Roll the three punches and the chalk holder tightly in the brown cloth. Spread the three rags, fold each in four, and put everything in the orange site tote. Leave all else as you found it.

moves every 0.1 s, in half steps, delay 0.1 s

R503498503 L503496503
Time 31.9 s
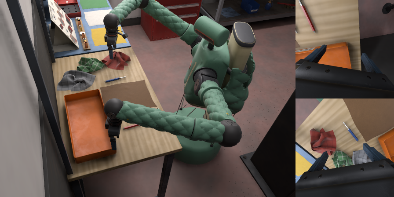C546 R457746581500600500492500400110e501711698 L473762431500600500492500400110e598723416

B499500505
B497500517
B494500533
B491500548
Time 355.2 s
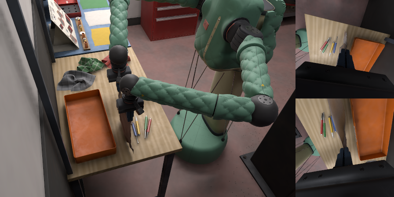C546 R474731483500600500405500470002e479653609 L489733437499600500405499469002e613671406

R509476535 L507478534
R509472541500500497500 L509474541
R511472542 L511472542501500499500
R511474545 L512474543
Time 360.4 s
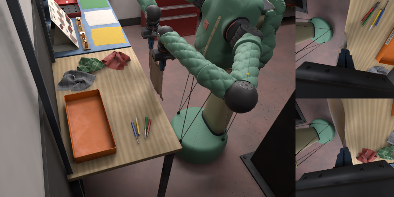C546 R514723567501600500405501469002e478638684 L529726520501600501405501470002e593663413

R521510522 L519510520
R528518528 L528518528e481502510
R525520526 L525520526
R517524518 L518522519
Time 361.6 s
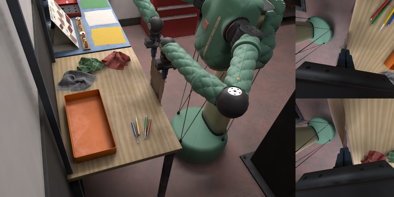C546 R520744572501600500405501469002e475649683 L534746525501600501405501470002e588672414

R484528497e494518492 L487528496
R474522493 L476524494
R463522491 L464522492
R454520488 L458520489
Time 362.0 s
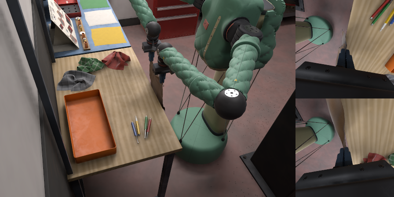C546 R515750571501600500405501469002e474652682 L530753524501600501405501470002e587674414

R453522487 L456520490
R455522487 L458520489
R457522488 L461522489
R461524489e494518492 L464524489
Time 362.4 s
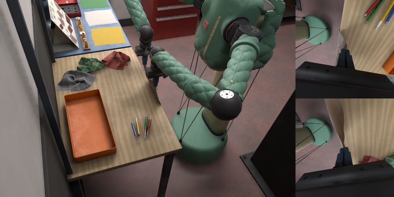C546 R505755567501600500405501469002e473657681 L521757521501600501405501470002e584677415

R466526491 L467524492
R467526492 L470524492
R468528493 L470526492e479512511
R467528492e494524486 L470526492e478510513
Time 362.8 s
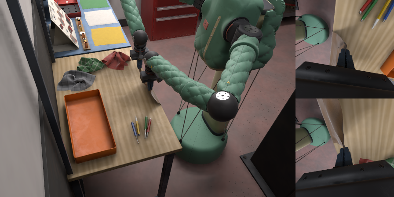C546 R498761565501600500405501469002e472660680 L514763519501600501405501470002e582680416

R470530492 L470526495
R468528490 L471524493
R471532493 L473530492
R468526493 L470524492
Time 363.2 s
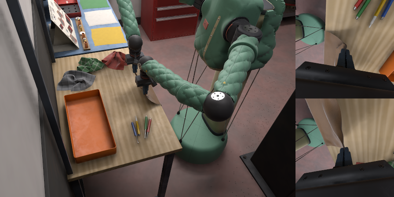C546 R491768563501600500405501469002e471664678 L507769517501600501405501470002e579682417

R467528492 L468524493
R467528492 L470524495
R466526491 L468524493
R468526490 L470522492
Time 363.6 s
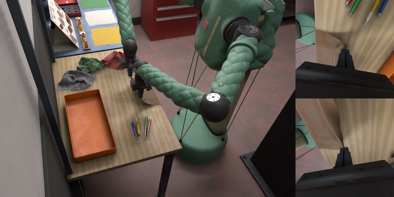C546 R484774561501600500405501470002e470668676 L501775515501600501405501470002e576685419

R467524489 L468522490e478512513
R466524491 L468520490e474508514
R464524492e496520478 L467520492
R466526493e496522475 L470520492
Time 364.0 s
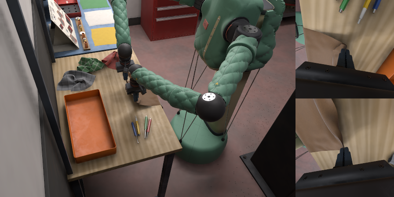C546 R476780558501600500405501470002e469672674 L494781512501600501405501470002e572686421

R466514491 L470514492
R474520493 L476516494
R480510495 L481508497
R490504499 L490502499
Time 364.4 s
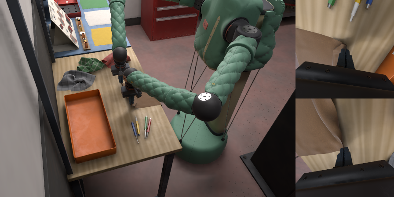C546 R469785556501600500405501469002e469675671 L487784510501600501405501470002e569688423

R497500500 L497500500
hold
hold
hold
hold
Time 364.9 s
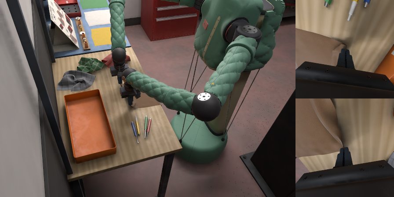C546 R468785556501600500405501469002e469675670 L487785510500600501405501470002e569689423

hold
R500498503 L500498500
hold
R501498501
hold
L501498501
hold
R500498503
R499498501 L499498501
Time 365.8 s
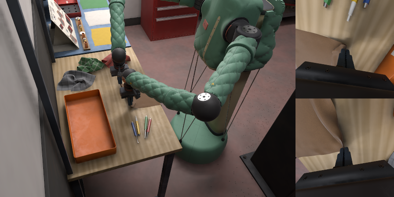C546 R468785555501600500405501469002e469676670 L486785510500600501405501470002e569689423

R497500500 L494498500
R497500500 L493500499
R494500500 L491500498
R494500500 L489502498499500501500
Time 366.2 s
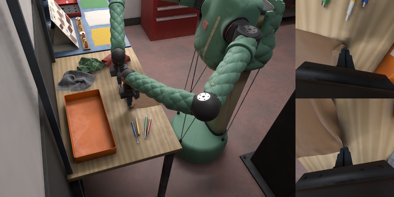C546 R468786555501600500405501469002e468676670 L485786509500600501405501470002e569689423

R494502500 L489500498
R493502499500500503500 L489502498
R493502499 L487500496
R493500499 L489502498
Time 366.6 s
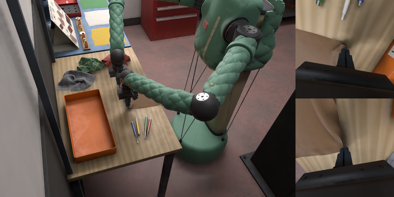C546 R466787555500600500405500469002e468677669 L483787508500600500405500470002e568690424

R494500500 L489500498
R494500500 L490500499
R497500500 L493500499
L496500499497500500500
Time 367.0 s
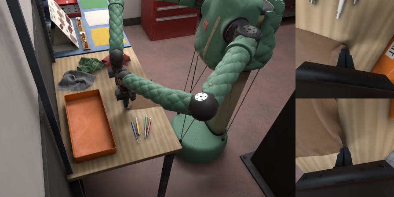C546 R464787554500600500405500469002e468677668 L480787507500600500405500470002e566690424

R501498501
L500496503
R500498503
hold
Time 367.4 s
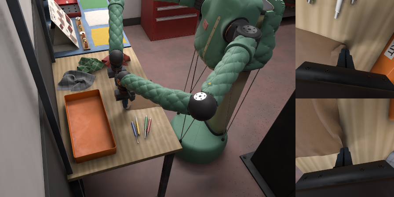C546 R464788554500600500405500469002e468677668 L479788507500600499405500470002e566690425

R501496501500500500524 L501496501500500500524
R501496501
hold
hold
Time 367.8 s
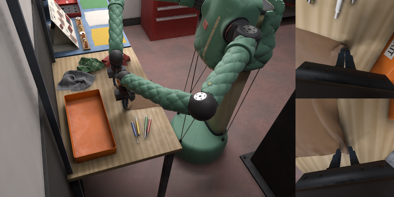C546 R464788554500600500405500469026e468677668 L479788507500600499405500470016e566690425

hold
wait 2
R502490504 L503490503
R502482507 L503480503
R503462511 L507462501501498501500
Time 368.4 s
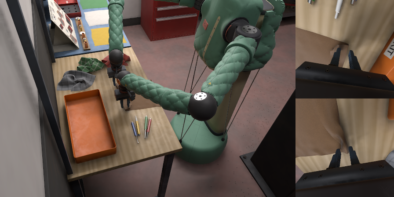C546 R464787554500600500405500469026e468677668 L479787507500600499405500470026e566690425

R505446518499500499500 L511448499
R505448518 L511448499
R504466514e502488507 L507462501
R503482508 L504480501
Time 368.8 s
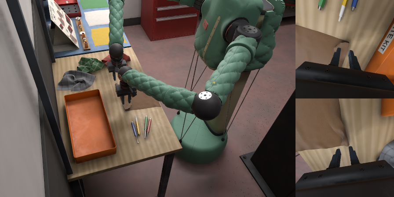C546 R465778557500600500405500469026e469673673 L481778506499600500405499469026e569687423

hold
hold
hold
R503496505 L507496504500500500482
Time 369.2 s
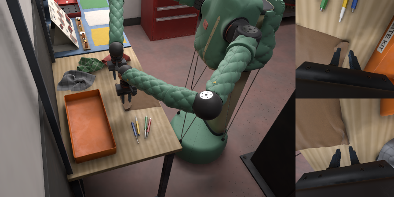C546 R464777557500600500405500469026e469671674 L481777506500600500405500469026e570686422

R505492510499500501500 L519496506e493498505
R511488518496500502500 L536496508
R515484525495500503500 L550496510
R522480533493500505500 L563496511
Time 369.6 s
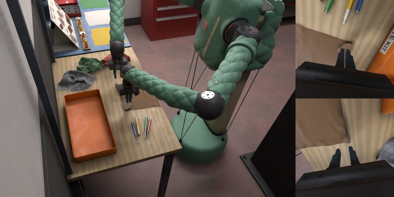C546 R466775560500600498405499469026e470670676 L486777507500600500405500469006e571685422

R523478537492500506500 L569496510500502497500
R525478541490500505500 L573498512
R524478543490500505500e513496552 L570498512e523502489
R524476543492498503500e514494550 L569500513e522502490
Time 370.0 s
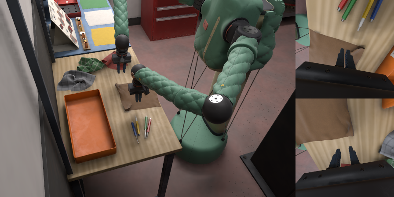C546 R470771567496600492405493470026e472669687 L500777509500600500405500470006e578686418

R525476541492498503500e516496552 L566504513e522506490
R526478542490500505500e518502554 L566514516e518516492
R525476541490500505500 L563518516e515514492
R525476541490500505500 L563524516
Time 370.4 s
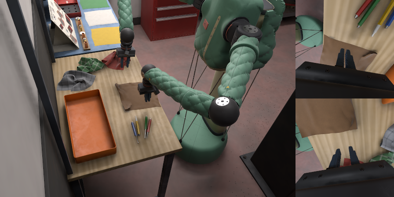C546 R475767575492599485405488470026e476666699 L514779511500600500405500470006e584686415

R523476540492500503500e521500551 L559528518
R520476537493500505500 L549532514
R519484530495498503500 L536536511
R514492520 L522532506
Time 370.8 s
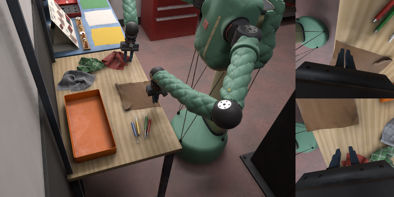C546 R480762583489597480406483470026e482666712 L525785514501600500405501470006e588689413

R508492510497500500500 L510520504
R502496504
hold
hold
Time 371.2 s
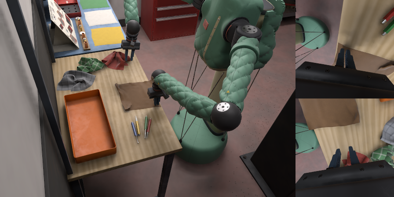C546 R481762585489597478406483470026e484666716 L526789515501600500405501470006e588692413

hold
hold
hold
R503498500 L503498500
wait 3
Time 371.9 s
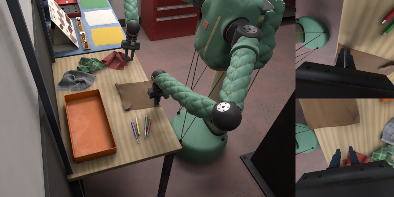C546 R481762585489597478406483470026e484666716 L526789515501600500405501470006e588692413

L501502501
L501512501499500501500
L501514499
L501508499
hold
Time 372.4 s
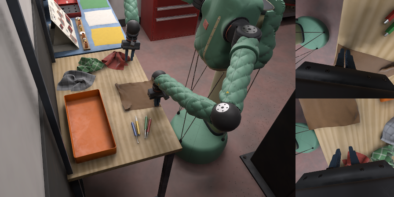C546 R481762585489597478406483470026e484666716 L526791515500600500405500470006e588693414

L501502501
hold
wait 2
L504502501
L509500505
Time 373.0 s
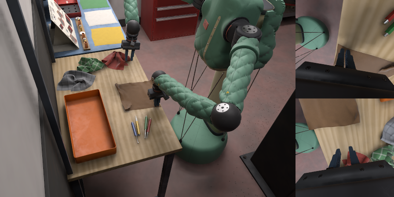C546 R481762585489597478406483470026e484666716 L526791515500600500405500470006e588693414

L512500508
R503496500 L513500509
L516500509
L516500509
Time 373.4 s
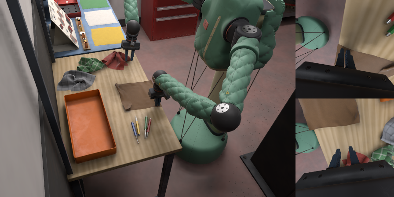C546 R481762585489597478406483470026e484666716 L528791516500600500405500470006e588694414

L516500509
L515500508501500501500
L512500508
hold
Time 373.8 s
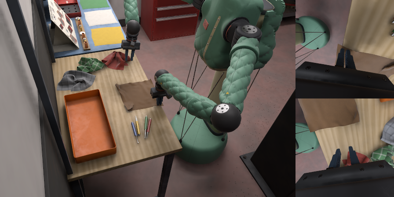C546 R481761585489597478406483470026e484666716 L531791517500600500405500470006e588695413

hold
hold
hold
L503492500
L501486499
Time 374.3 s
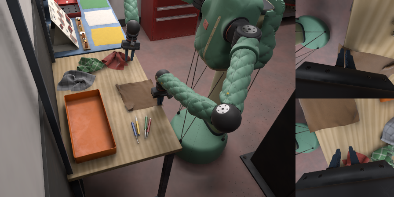C546 R481761585489597478406483470026e484666716 L531791518499600500405500470006e589695413

L501474490499502499500
L499462480499504499500
L495456466499508499500
L492460455500512500500
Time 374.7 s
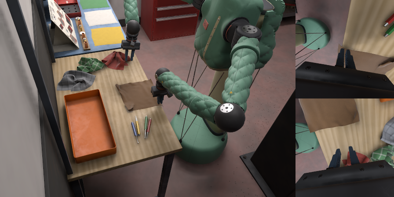C546 R481761585489597478406483470026e484666716 L531786515500600500404500472006e591692412

L490462445500514500500
L490464445500514500500
Re495502493 L490466448500512500500e536476490
L492468455500510500500
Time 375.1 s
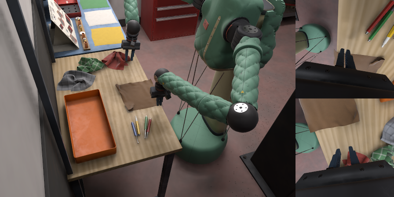C546 R481761585489597478406483470026e484666716 L529778503500600500402500481006e601687409

L496478469500508500500
L498486482
L498492493499502499500
hold
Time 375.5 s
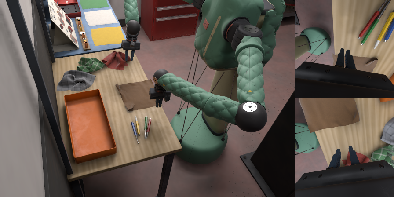C546 R481761585489597478406483470026e483666716 L527774497500600500401500486006e608684407

hold
L503498503
hold
hold
L500498497499502501540
